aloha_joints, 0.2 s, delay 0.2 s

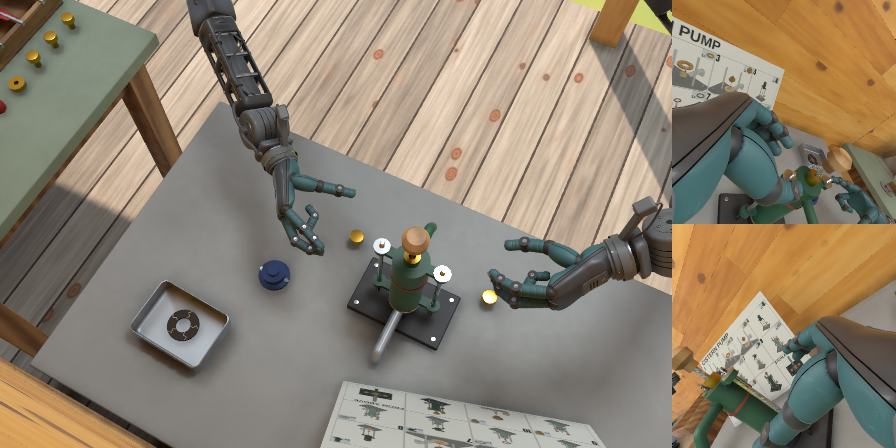R joints 18 48 -48 108 22 1 107, 520 -63 161, 13 98 -13, 99 -13 2, 96, tips 15 -12 123, 24 106 124, 7 106 126, -10 39 69. L joints 27 59 -26 99 119 -46 22, 556 219 278, -15 -93 -33, -99 13 7, 38, tips 15 -20 124, 24 -73 126, 6 -73 125, -10 -40 66. Torso joints 333. Base. Camera 984 139 1174, -41 -17 -90, -34 94 -3
[0.467, 1.034, -0.452, 1.732, 2.076, -0.807, 0.392, 0.40, 0.015, -0.020, 0.124, 0.024, -0.073, 0.126, 0.006, -0.073, 0.125, -0.010, -0.040, 0.066, 0.307, 0.836, -0.834, 1.889, 0.385, 0.014, 1.865, 1.00, 0.015, -0.012, 0.123, 0.024, 0.106, 0.124, 0.007, 0.106, 0.126, -0.010, 0.039, 0.069, 0.333, 0.000, 0.000, 0.000]

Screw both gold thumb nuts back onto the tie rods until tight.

[0.460, 1.071, -0.483, 1.764, 1.996, -0.787, 0.395, 0.40, 0.015, -0.020, 0.125, 0.024, -0.073, 0.126, 0.006, -0.073, 0.125, -0.010, -0.040, 0.067, 0.315, 0.857, -0.843, 1.938, 0.365, -0.105, 1.839, 0.74, 0.015, 0.006, 0.124, 0.024, 0.087, 0.126, 0.006, 0.088, 0.126, -0.010, 0.040, 0.067, 0.333, 0.000, 0.000, 0.000]
